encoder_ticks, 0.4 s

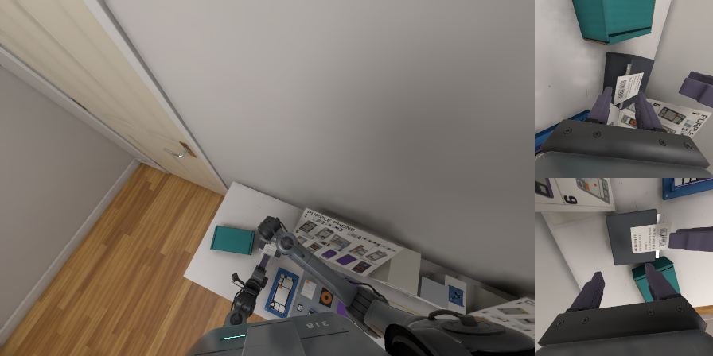R joints -8 7 -43 96 3 -85 -19, 278 -22 992, 0 0 -100, -86 50 0, 72. L joints -37 11 -38 84 11 3 -99, 157 13 921, 64 -42 -64, 54 -36 77, 42. Torso joints 756. Base. Head -7 69. Camera 215 -7 1863, 36 -4 -93, -12 -99 0
1958,2129,1556,3143,2084,1077,1828,72,1627,2168,1620,3002,2178,2084,922,42,756,0,0,2048,1969,2830

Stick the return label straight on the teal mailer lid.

1958,2129,1557,3143,2084,1077,1828,72,1644,2156,1619,2982,2175,2081,923,42,756,0,0,2048,1969,2830
